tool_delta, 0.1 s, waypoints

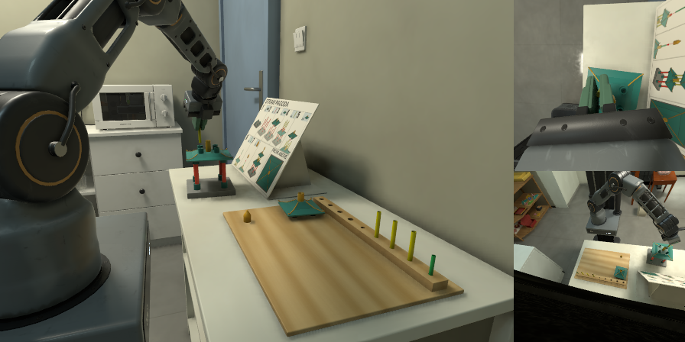R -175 117 960, -28 80 53, 88 -1 48, 7. Base. Camera 320, 0 27 96, 100 0 0

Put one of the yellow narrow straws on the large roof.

R496499502501500499493 B500500500
